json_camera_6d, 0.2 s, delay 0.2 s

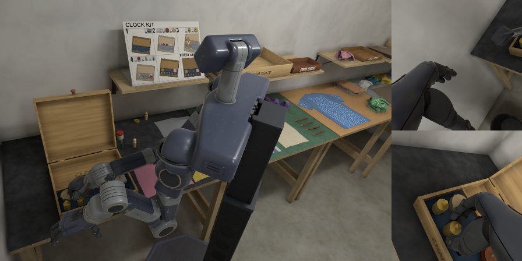R -471 281 1102, -16 79 59, -89 -37 26, 29, tips 15 24 124, 24 68 126, 6 69 126, -10 40 62, -22 39 57. L -362 320 835, -16 79 59, 99 9 14, 96, tips 15 12 123, 21 -106 124, 4 -106 125, -13 -107 122, -28 -104 102. Base. Camera 996, 15 -79 -59
{"right": {"position": [-0.471, 0.281, 1.102], "rotation": [-0.425, 0.483, -0.766, -0.891, -0.373, 0.259], "gripper": 0.029, "thumb": [0.015, 0.024, 0.124], "index": [0.024, 0.068, 0.126], "middle": [0.006, 0.069, 0.126], "ring": [-0.010, 0.040, 0.062], "little": [-0.022, 0.039, 0.057]}, "left": {"position": [-0.362, 0.320, 0.835], "rotation": [-0.062, -0.608, 0.792, 0.986, 0.088, 0.145], "gripper": 0.096, "thumb": [0.015, 0.012, 0.123], "index": [0.021, -0.106, 0.124], "middle": [0.004, -0.106, 0.125], "ring": [-0.013, -0.107, 0.122], "little": [-0.028, -0.104, 0.102]}, "base": [0.000, 0.000, 0.000]}

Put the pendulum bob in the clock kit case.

{"right": {"position": [-0.467, 0.269, 1.094], "rotation": [-0.425, 0.483, -0.766, -0.891, -0.373, 0.259], "gripper": 0.029, "thumb": [0.015, 0.024, 0.124], "index": [0.024, 0.068, 0.126], "middle": [0.006, 0.069, 0.126], "ring": [-0.010, 0.039, 0.066], "little": [-0.022, 0.039, 0.059]}, "left": {"position": [-0.362, 0.320, 0.835], "rotation": [-0.062, -0.607, 0.792, 0.986, 0.088, 0.145], "gripper": 0.096, "thumb": [0.015, 0.012, 0.123], "index": [0.021, -0.106, 0.124], "middle": [0.004, -0.106, 0.125], "ring": [-0.013, -0.107, 0.122], "little": [-0.028, -0.104, 0.102]}, "base": [0.000, 0.000, 0.000]}
